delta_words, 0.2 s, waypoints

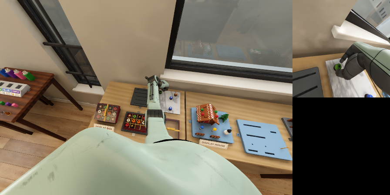R 138 863 659, 0 100 0, 82 0 57, 16, tips 19 32 149, 20 82 150, 8 52 89, -13 48 80. Base. Head 44 56. Camera 915, 0 83 56, 100 0 0

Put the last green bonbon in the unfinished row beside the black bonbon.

R down 5 tipaway 0 close 1t500500500i500499500m500500500r500500499 B500500500 E499500
